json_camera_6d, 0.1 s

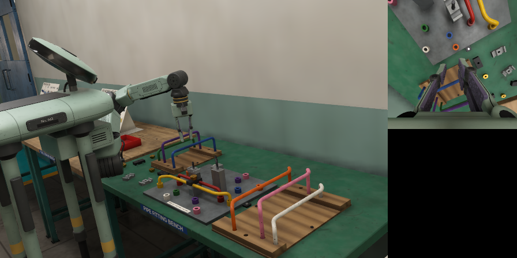R -34 29 1695, 14 96 26, -98 17 -11, 26. Base. Camera 652, -13 -95 -27
{"arm": {"position": [-0.034, 0.029, 1.695], "rotation": [0.152, 0.242, -0.958, -0.979, 0.170, -0.112], "gripper": 0.026}, "base": [0.000, 0.000, 0.000]}

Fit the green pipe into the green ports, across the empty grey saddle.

{"arm": {"position": [-0.036, 0.022, 1.716], "rotation": [0.319, 0.214, -0.923, -0.938, 0.212, -0.275], "gripper": 0.026}, "base": [0.000, 0.000, 0.000]}
